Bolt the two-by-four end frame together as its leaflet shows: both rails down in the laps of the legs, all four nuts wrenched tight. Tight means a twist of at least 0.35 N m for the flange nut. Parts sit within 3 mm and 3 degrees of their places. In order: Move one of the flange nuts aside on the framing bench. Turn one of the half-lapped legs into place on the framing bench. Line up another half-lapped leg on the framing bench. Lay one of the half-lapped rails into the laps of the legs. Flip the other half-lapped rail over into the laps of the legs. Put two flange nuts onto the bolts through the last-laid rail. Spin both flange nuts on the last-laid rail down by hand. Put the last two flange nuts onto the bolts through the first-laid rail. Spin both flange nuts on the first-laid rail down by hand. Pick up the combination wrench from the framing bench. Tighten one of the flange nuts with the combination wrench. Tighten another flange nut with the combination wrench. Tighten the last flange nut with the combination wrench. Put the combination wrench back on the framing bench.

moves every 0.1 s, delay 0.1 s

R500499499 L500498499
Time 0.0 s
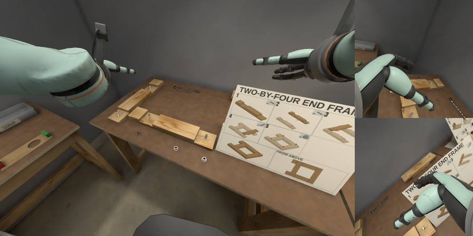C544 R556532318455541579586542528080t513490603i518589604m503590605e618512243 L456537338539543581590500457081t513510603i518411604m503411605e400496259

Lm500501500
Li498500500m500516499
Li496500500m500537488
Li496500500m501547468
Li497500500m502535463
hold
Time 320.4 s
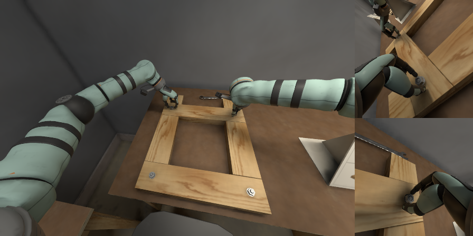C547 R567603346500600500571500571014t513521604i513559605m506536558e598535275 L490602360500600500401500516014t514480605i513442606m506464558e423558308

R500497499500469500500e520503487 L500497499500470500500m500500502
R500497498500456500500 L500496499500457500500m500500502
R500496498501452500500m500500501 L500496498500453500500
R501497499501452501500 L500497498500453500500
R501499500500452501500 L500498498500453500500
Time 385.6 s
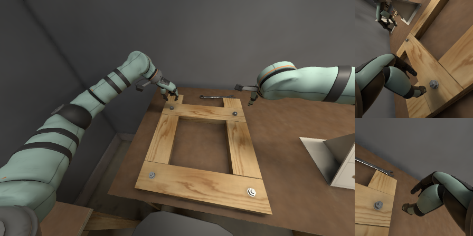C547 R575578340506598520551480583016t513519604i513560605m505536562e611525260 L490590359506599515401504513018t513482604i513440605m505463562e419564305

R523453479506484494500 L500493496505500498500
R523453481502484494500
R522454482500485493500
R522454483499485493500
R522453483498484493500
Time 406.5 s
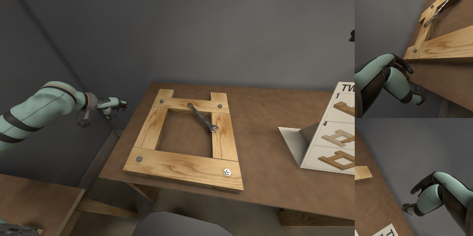C547 R602523320513594531483471594016t513519604i513560605m505536562e631518220 L437589334500598519432514428019t514483590i514438592m505464563e376565260

B496514511
hold
hold
hold
L498499499
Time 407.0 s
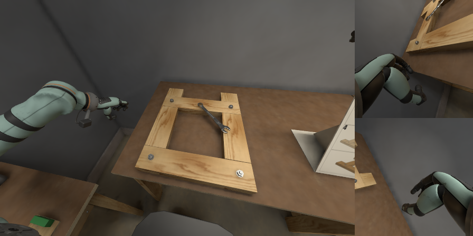C547 R602524320512594531484471594016t513519604i513560605m505536562e626518221 L437589335499598519431513428019t514483590i514438592m505464563e370565259

hold
hold
hold
hold
Ri499500501
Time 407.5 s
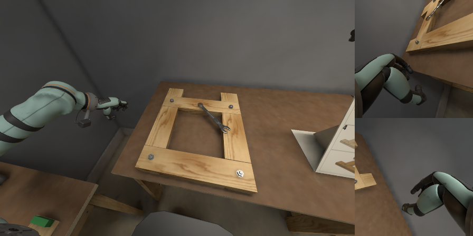C547 R602524320513594531483471594016t513519604i513560605m505536562e627518221 L437589335499598519431513428019t514483590i514438592m505464563e371565259

Rt500496501i500504501m500500504
Rt500488502i500515502m499502518
Rt500478500i502522500m498521536
Rt500476498i502522498m498549537
Ri504514497m499550523
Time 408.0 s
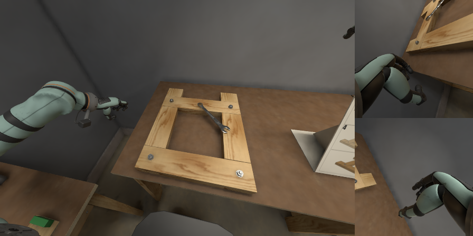C547 R602524320513594531483471594045t513504606i514578607m504545591e627518221 L437589335499598519431513428019t514483590i514438592m505464563e371565259

Rt500490498i504508498
hold
Rm500504500
Rm500502500
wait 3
Re501504505
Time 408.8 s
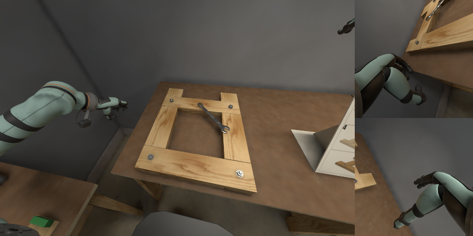C547 R602524320513594531483471594080t512490603i518589604m503590605e627518221 L437589335499598519431513428019t514483590i514438592m505464563e371565259

Re503510508
Re503512509
Re503512509
Re503514511
Re503515512
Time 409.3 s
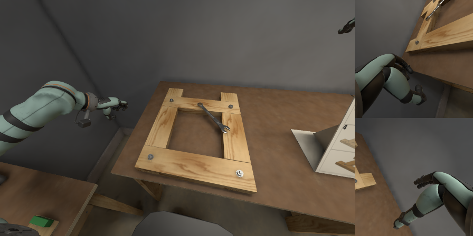C547 R602524320513594531483471594080t512490603i518589604m503590605e628522224 L437589335499598519431513428019t514483590i514438592m505464563e371565259

Re502516514
Re502519515
Re501518516
hold
hold
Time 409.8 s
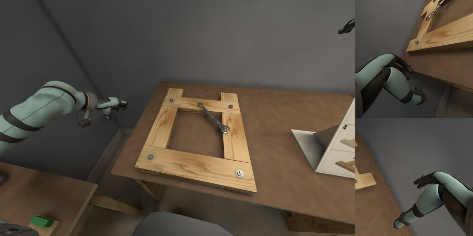C547 R602524320512594531483471594080t512490603i518589604m503590605e629531231 L437589335499598519431513428019t514483590i514438592m505464563e371565259

hold
hold
hold
R496502500500497500500t500505501i500491501m500494500
R492508501499493499500t500510501i500485501m500489500
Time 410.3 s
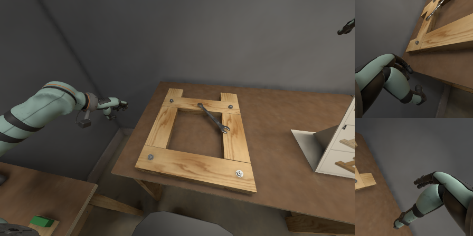C547 R602524320513594531483471594080t512490603i518589604m503590605e629532232 L437589335499598519431513428019t514483590i514438592m505464563e371565259

R486516503499488498500t500513501i500486501m500489500
R479523506499482498500t500512500i500488500m500489500
R473530508498477496500t500511500i500488500m500488500
R468535509498473494500t500511500i500488500m500488500
R466537510499471493500t500512500i500495500m500488500
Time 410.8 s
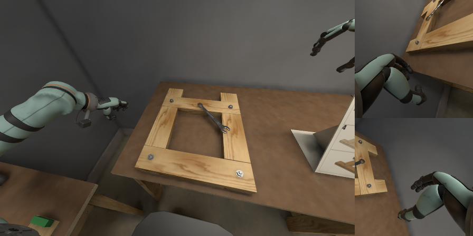C547 R592535323508594532457475586053t513506605i518569605m503574606e629538236 L437589335499598519431513428019t514483590i514438592m505464563e371565259

R466538510500471492500t500510500i500495500m500495500e491532528
R466538510500471492500t500503500m500494500
R466537509500470492500t500503500
R466537509499470493500t500502499i500497499m500497499
R466538510498470493500t500502500i500499500m500498500
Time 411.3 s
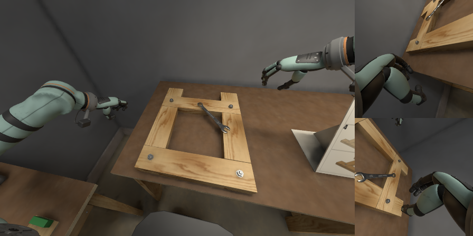C547 R573556329504594534414486549031t513517605i518560605m503561606e624553250 L437588334499598519432513428019t514483590i514438592m505464563e371565258

R467536510497471494500t500503500i500498500m500498500
R467536510495471494500t501506499i499496500m500497500
R468534511491472495500t500499500i500501500m500501500
R469533511488473495500t500498500i500502500m500501500
R471532510487474495500
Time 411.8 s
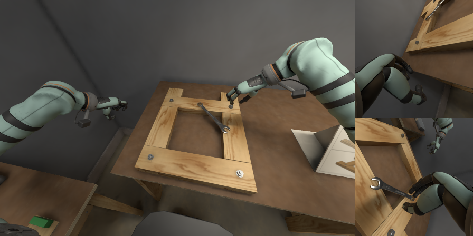C547 R554578335497597524400498495023t513522604i518557605m503558605e608562268 L437589334499598519432513428019t514483590i514438592m505464563e371565258

R474530509488476495500
R479526507490482496500
R485520504492487497500
R492513501496492498500
R497507499499497498500
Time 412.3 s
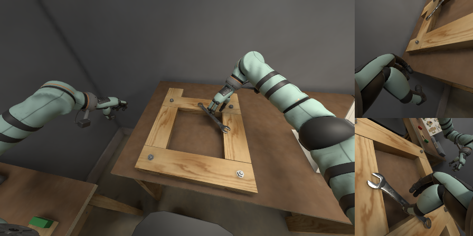C547 R541594339498600501411499455028t513519604i518560605m503560605e583560283 L437589334499598519432513428019t514483590i514438592m505464563e371565258

R500503499
hold
hold
R501498498
hold
